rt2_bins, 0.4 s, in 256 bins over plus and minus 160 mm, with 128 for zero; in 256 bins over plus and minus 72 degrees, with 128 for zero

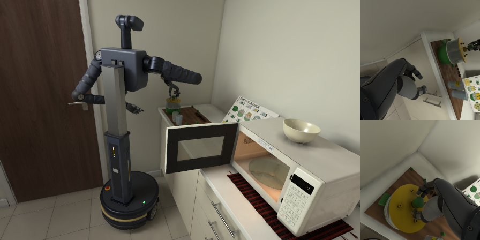R 456 -205 170, -1 0 -100, 75 -66 0, 41, tips 15 19 124, 24 74 125, 6 74 126, -10 39 64, -22 39 59. L 241 9 61, -1 -98 -18, -84 -9 53, 10, tips 15 -30 124, 15 -64 125, 6 -44 74, -10 -40 66, -22 -39 59. Base. Camera -1109 -837 701, 86 30 -41, 36 -93 6

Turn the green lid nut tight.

0 127 128 128 128 128 193 147 128 128 128 128 128 128 128 129 128 128 129 129 128 128 128 128 128 128 128 128 128 230 128 128 128 128 128 128 128 128 128 128 128 128 128 128 128 128 128 128
